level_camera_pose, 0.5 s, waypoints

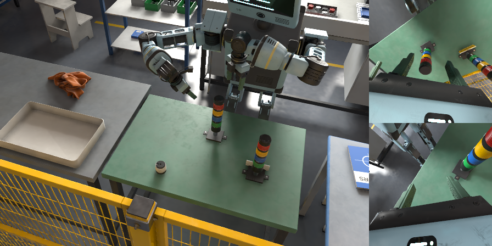R 38 1060 1248, 53 81 25, 43 0 -90, 78. L 238 939 1173, -1 100 -1, 50 -1 -87, 78. Base. Camera 2063, 1 72 70, 100 -1 0
R509765562553581525543500410078 L559735543499600499550499413078 B500500500

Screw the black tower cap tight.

L564733546500600499550500413078
